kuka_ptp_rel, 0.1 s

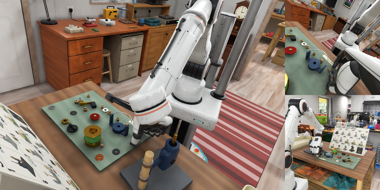R joints 1 30 93 -46 116 145, 518 -72 9, 0 -13 -99, -100 -1 0, 14, tips 24 41 155, 24 92 156, 9 62 105, -14 57 94, -30 56 85. Torso joints 440. Base. Camera 1015 96 520, -79 -30 -53, -43 89 15

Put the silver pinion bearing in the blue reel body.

PTP_REL {A1 0.03, A2 0.13, A3 0.07, A4 0.13, A5 -0.28, A6 0.15}
GRIP(14.6)
